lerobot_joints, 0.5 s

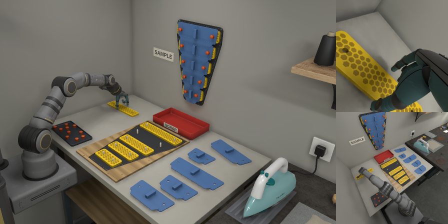R joints -24 47 -10 63 -7 35 23, 658 178 26, 1 0 -100, 100 2 1, 43, tips 13 1 105, 13 77 105, 5 37 62. Torso joints 483. Base. Camera -373 -1127 809, 66 60 -44, 69 -72 4
{"j1.pos": -23.9, "j2.pos": 46.6, "j3.pos": -9.8, "j4.pos": 62.7, "j5.pos": -7.1, "j6.pos": 35.3, "j7.pos": 23.0, "grip.pos": 54, "thumb_x.pos": 12.8, "thumb_y.pos": 1.2, "thumb_z.pos": 104.5, "index_x.pos": 12.6, "index_y.pos": 77.2, "index_z.pos": 105.3, "middle_x.pos": 5.1, "middle_y.pos": 36.6, "middle_z.pos": 62.4, "t1.pos": 483.0, "forward.pos": 0.0, "left.pos": 0.0, "turn_left.pos": 0.0}

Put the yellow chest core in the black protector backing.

{"j1.pos": -24.1, "j2.pos": 47.7, "j3.pos": -10.0, "j4.pos": 63.5, "j5.pos": -7.3, "j6.pos": 33.4, "j7.pos": 23.5, "grip.pos": 26, "thumb_x.pos": 13.2, "thumb_y.pos": 11.2, "thumb_z.pos": 104.5, "index_x.pos": 13.1, "index_y.pos": 64.0, "index_z.pos": 105.2, "middle_x.pos": 5.1, "middle_y.pos": 36.4, "middle_z.pos": 61.6, "t1.pos": 482.9, "forward.pos": 0.0, "left.pos": 0.1, "turn_left.pos": 0.0}
